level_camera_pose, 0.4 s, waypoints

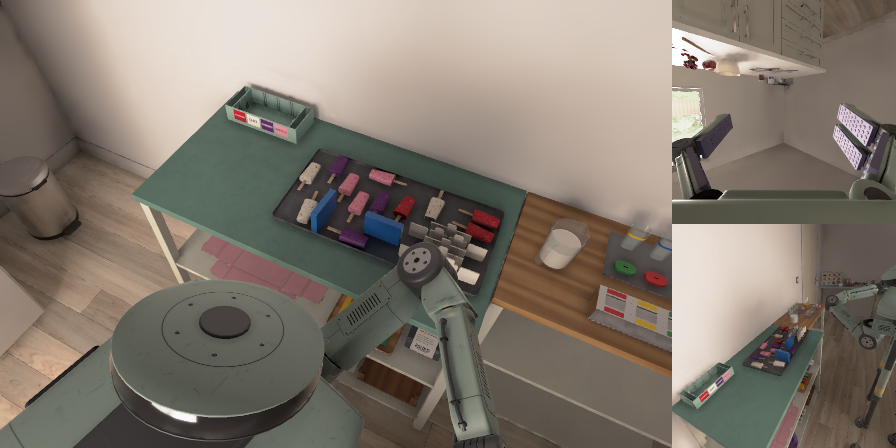R 277 785 -93, 25 28 -93, 97 0 26, 120. Base. Camera 1124, 1 79 61, 100 -2 0
R569696227525528407597500526120 B500500500

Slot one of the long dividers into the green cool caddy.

B524534513
